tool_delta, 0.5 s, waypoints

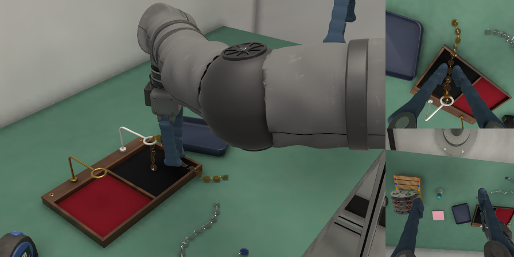R 253 258 725, 0 100 0, -41 0 -91, 124. L -49 490 673, 0 100 0, -20 0 -98, 11. Camera 1339, -1 54 84, 100 3 0

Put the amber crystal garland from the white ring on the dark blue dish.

R500500500 L478490306502499484489
